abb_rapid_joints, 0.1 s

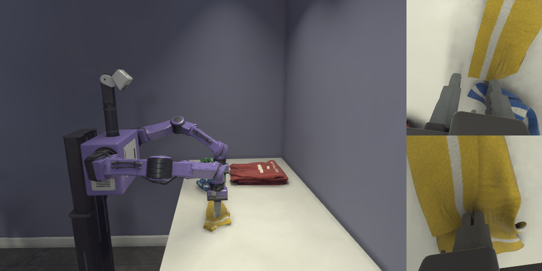R joints 97 26 67 83 -57 -85 -11, 554 -112 828, 0 0 -100, 100 -1 0, 2. L joints 106 26 58 79 -46 -82 -22, 579 148 862, 0 0 -100, -100 1 0, 33. Torso joints 702. Base. Camera 528 -1280 1456, -2 98 -21, 100 2 -3
T_ROB_R: MoveAbsJ [96.8,26.4,67.3,82.6,-56.6,-84.9,-11.4], vmax, fine, tool0;
T_ROB_R: g_MoveTo 1.8;
T_ROB_L: MoveAbsJ [106.2,26.2,57.9,78.8,-46.2,-82.3,-21.9], vmax, fine, tool0;
T_ROB_L: g_MoveTo 33.2;
Set_torso [702.2];
Set_base [0.0,0.0,0.0];

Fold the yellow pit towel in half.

T_ROB_R: g_MoveTo 0.0;
T_ROB_L: MoveAbsJ [103.8,26.1,56.5,79.0,-49.0,-78.4,-22.8], vmax, fine, tool0;
Set_base [0.1,0.0,0.0];
